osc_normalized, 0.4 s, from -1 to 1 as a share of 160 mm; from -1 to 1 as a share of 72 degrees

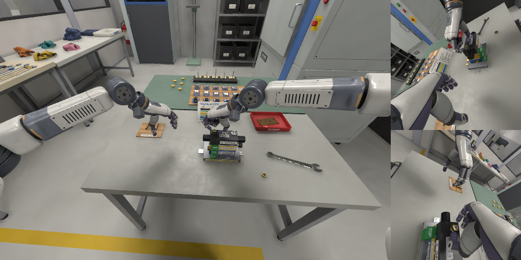R 560 -101 122, -1 0 -100, 56 83 -1, 15, tips 17 26 107, 17 68 108, 7 43 74, -10 40 66, -21 39 60. L 577 102 129, 0 0 -100, -49 87 0, 71, tips 15 -4 125, 21 -89 126, 4 -89 126, -12 -90 122, -28 -92 108. Base. Head -2 43. Camera 133 -4 533, 73 -3 -68, -4 -100 0

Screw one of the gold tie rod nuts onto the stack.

[0.000, 0.010, 0.001, 0.003, -0.002, 0.481, 0.68, 0.000, 0.000, 0.000, 0.000, 0.000, 0.000, 0.000, 0.000, 0.000, 0.000, 0.000, 0.000, 0.000, 0.000, 0.000, 0.000, 0.000, 0.000, 0.000, 0.000, 0.000, -0.48, 0.000, 0.000, 0.000, 0.000, 0.000, 0.000, 0.000, 0.000, 0.000, 0.000, 0.000, 0.000, 0.000, 0.000, 0.000, 0.000, 0.000, 0.000, 0.000, 0.000]
